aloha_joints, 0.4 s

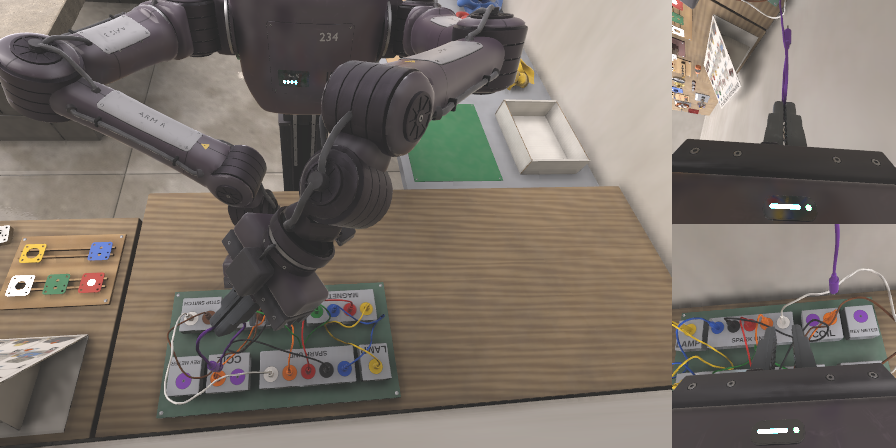R joints 107 34 -114 109 -58 -35 -19, 594 -115 1066, 71 0 -71, -1 -100 0, 18. L joints 116 4 -94 52 -56 26 95, 664 -127 1321, 35 -62 -71, 87 49 0, 2. Torso joints 809. Base. Camera 769 -47 1722, -49 12 -87, 9 99 9
[2.027, 0.073, -1.642, 0.912, -0.973, 0.460, 1.652, 0.01, 1.861, 0.593, -1.997, 1.911, -1.008, -0.616, -0.330, 0.16, 0.809, 0.000, 0.000, 0.000]

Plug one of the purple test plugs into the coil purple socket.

[2.028, 0.073, -1.642, 0.912, -0.974, 0.461, 1.651, 0.00, 1.861, 0.593, -1.997, 1.911, -1.008, -0.616, -0.330, 0.16, 0.809, 0.000, 0.000, 0.000]
